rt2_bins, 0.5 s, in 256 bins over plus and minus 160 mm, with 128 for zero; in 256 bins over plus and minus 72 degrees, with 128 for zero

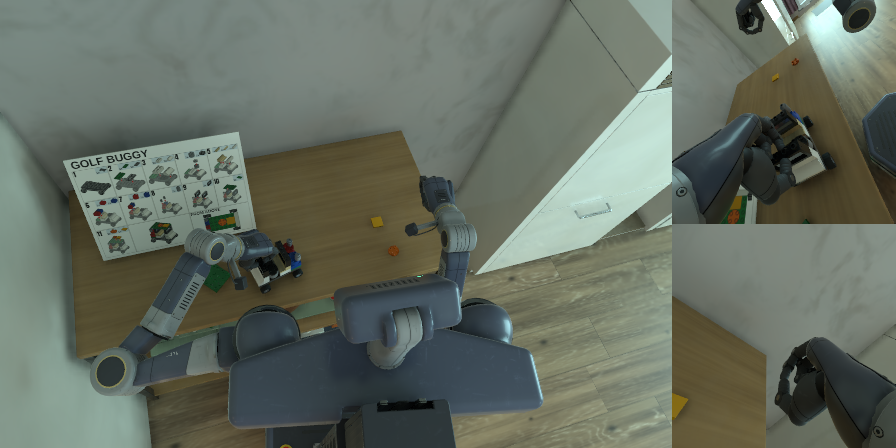R 520 -208 151, 50 0 -87, 86 9 50, 0, tips 18 40 106, 20 51 107, 7 44 67, -10 42 60, -22 40 55. L 346 238 92, 2 0 -100, -49 87 -1, 3, tips 18 -34 106, 19 -58 106, 6 -45 63, -10 -43 56, -22 -42 51. Base. Camera -162 173 1268, 46 -11 -88, -6 -99 9

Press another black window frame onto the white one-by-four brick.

0 128 128 128 128 128 128 255 128 128 128 128 128 128 128 128 128 128 128 128 128 128 128 128 128 131 128 128 128 205 126 143 130 126 112 130 128 129 132 128 128 131 128 129 131 128 128 128
